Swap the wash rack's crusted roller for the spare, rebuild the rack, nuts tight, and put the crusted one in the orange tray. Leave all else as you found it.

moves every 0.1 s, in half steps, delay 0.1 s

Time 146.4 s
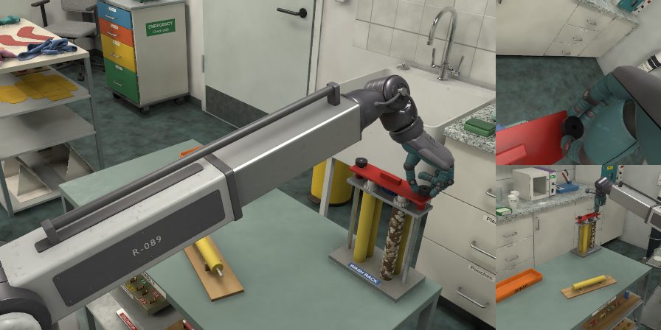C529 R593636467499600499600501498019t515530622i524565623m506563623r492530575l483531567e545590451

R500500500502398500500t502514496r500499496l501499496
R500500500502396500500r500499496l501499496
R502500500502396500500m499491497r500499496l501499496
R500500500502398500500r500499496l501500496
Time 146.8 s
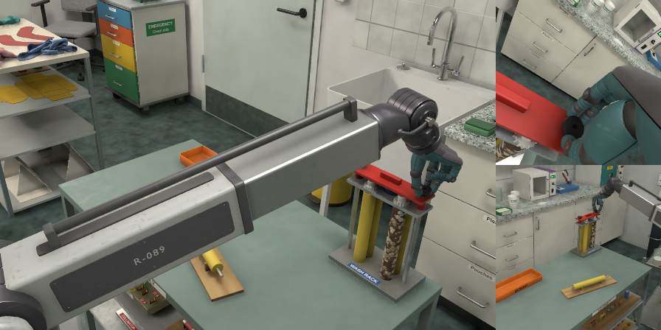C529 R593636467500600499573501568019t515530622i524565623m506563623r492529571l484530562e553590435

R500500500502396500500r500499496
R500500500502396502500r500499496l500500498
R500500500502402502500r500500496l500500498
R500500500502440502500
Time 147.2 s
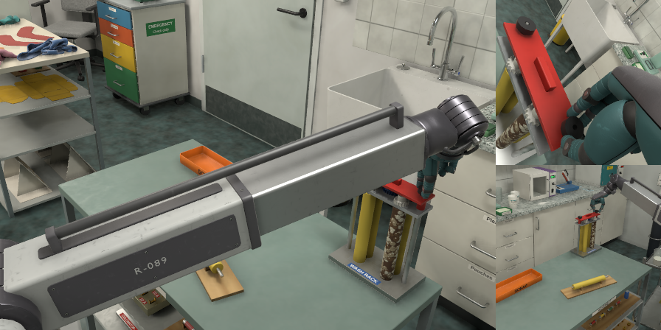C529 R593636467500600500501500600019t515529622i524564623m505562623r492528566l483530557e571589430

R500500500502478502500
Rt501513496i499493498m501494498r500500497
Rt501511497m501495498
Rt500509497i499495499m500496498r500500498
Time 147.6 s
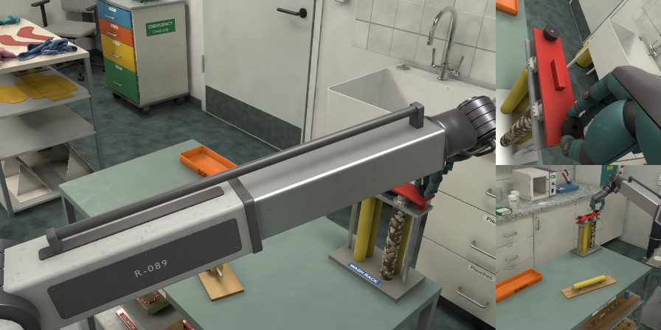C529 R593636467500600500497500600019t515529622i524564623m506563623r492528565l483530556e575589431

R498498498t500503499i500498500m499498499r500501500
R499498496500502500500t501500500i500500501m499500500r500500501
Rt501499500i500501500
R500498498500508500500m500500499
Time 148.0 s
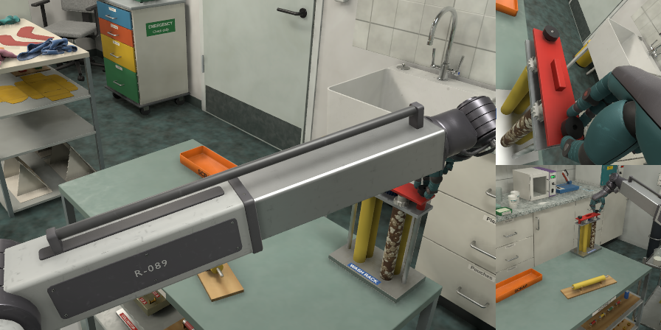C529 R592636467500600500498500600022t515528622i524566623m505564623r492528565l483530557e574589430

R500500498500540500500t500499500i500501500m500500499
R500500498500572500500t500497500i500503500m500503500
R500498498500588500500t500494500i500505500m500508500r500500503l500500502
R500498500500590500500t500495500m501508500r499501506l499501508
